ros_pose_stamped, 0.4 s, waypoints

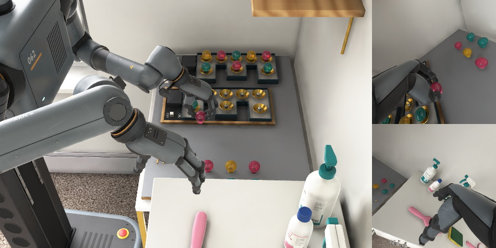R 450 -240 1162, -1 -1 -100, 100 1 -1, 96, tips 17 -13 122, 29 106 123, 6 107 125, -18 107 121. L 450 206 881, 0 -1 -100, -98 -17 0, 23, tips 17 -28 123, 25 -68 125, 6 -68 124, -14 -43 56. Camera 586 -766 1850, -13 68 -72, 99 15 -3
right_pose: {position: {x: 0.4496, y: -0.2404, z: 1.1615}, orientation: {x: -0.705, y: -0.709, z: 0.007, w: 0.001}}
right_gripper: {position: 0.0960}
right_thumb: {thumb_x: 0.0169, thumb_y: -0.0127, thumb_z: 0.1219}
right_index: {index_x: 0.0291, index_y: 0.1060, index_z: 0.1235}
right_middle: {middle_x: 0.0056, middle_y: 0.1071, middle_z: 0.1246}
right_ring: {ring_x: -0.0180, ring_y: 0.1069, ring_z: 0.1211}
left_pose: {position: {x: 0.4503, y: 0.2059, z: 0.8812}, orientation: {x: 0.766, y: -0.643, z: 0.003, w: 0.006}}
left_gripper: {position: 0.0231}
left_thumb: {thumb_x: 0.0166, thumb_y: -0.0284, thumb_z: 0.1230}
left_index: {index_x: 0.0254, index_y: -0.0679, index_z: 0.1245}
left_middle: {middle_x: 0.0056, middle_y: -0.0682, middle_z: 0.1242}
left_ring: {ring_x: -0.0135, ring_y: -0.0426, ring_z: 0.0561}

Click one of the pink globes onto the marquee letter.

right_pose: {position: {x: 0.4498, y: -0.2407, z: 1.1614}, orientation: {x: -0.705, y: -0.709, z: 0.007, w: 0.001}}
right_thumb: {thumb_x: 0.0168, thumb_y: -0.0127, thumb_z: 0.1219}
right_index: {index_x: 0.0291, index_y: 0.1059, index_z: 0.1235}
right_middle: {middle_x: 0.0056, middle_y: 0.1070, middle_z: 0.1246}
right_ring: {ring_x: -0.0180, ring_y: 0.1068, ring_z: 0.1211}
left_pose: {position: {x: 0.4562, y: 0.3072, z: 0.8804}, orientation: {x: 0.845, y: -0.535, z: 0.003, w: 0.004}}
left_gripper: {position: 0.0083}
left_thumb: {thumb_x: 0.0189, thumb_y: -0.0461, thumb_z: 0.1182}
left_index: {index_x: 0.0244, index_y: -0.0589, index_z: 0.1225}
left_middle: {middle_x: 0.0056, middle_y: -0.0581, middle_z: 0.1212}
left_ring: {ring_x: -0.0134, ring_y: -0.0423, ring_z: 0.0568}
